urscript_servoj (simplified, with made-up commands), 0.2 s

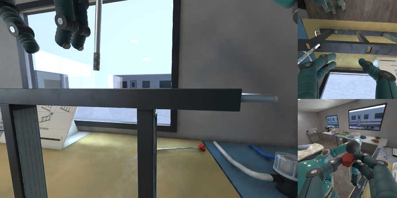R joints 99 58 -25 92 145 -72 65, 340 -26 647, -26 93 -26, 96 27 -2, 23, tips 0 -21 145, 12 22 146, -12 16 147. L joints 106 56 -50 116 103 -102 -27, 383 79 381, 22 -11 -97, 42 91 -1, 55, tips 0 36 146, 12 -35 146, -12 -36 146. Torso joints 473. Base. Head -15 6. Camera 197 -24 309, 96 -26 -10, -26 -97 0
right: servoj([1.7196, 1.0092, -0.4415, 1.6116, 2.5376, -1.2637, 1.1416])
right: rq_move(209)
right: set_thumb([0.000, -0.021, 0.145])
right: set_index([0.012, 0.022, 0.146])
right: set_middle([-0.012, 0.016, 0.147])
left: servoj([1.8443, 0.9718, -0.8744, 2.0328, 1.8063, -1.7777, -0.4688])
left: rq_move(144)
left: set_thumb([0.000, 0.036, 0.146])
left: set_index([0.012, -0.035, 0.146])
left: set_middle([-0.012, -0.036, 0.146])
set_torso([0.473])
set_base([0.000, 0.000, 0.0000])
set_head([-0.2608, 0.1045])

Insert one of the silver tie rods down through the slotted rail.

right: servoj([1.7201, 1.0097, -0.4453, 1.6107, 2.5330, -1.2728, 1.1372])
right: rq_move(238)
right: set_thumb([0.000, 0.011, 0.128])
right: set_index([0.012, -0.003, 0.136])
right: set_middle([-0.012, -0.010, 0.134])
left: rq_move(143)
left: set_index([0.012, -0.036, 0.146])
